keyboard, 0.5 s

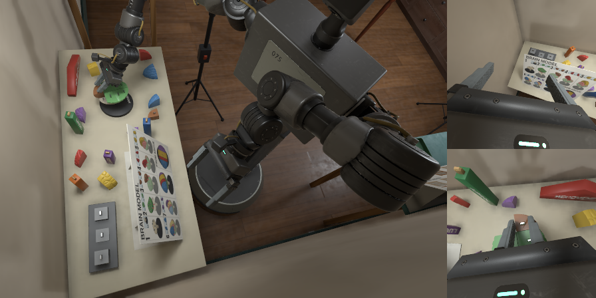R -325 1021 682, -59 76 -27, -43 0 91, 27. L 80 624 174, -52 71 -49, -39 31 87, 110. Base. Camera 1955, 19 90 39, 98 -21 0

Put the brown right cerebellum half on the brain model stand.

R> d2 r11 w1
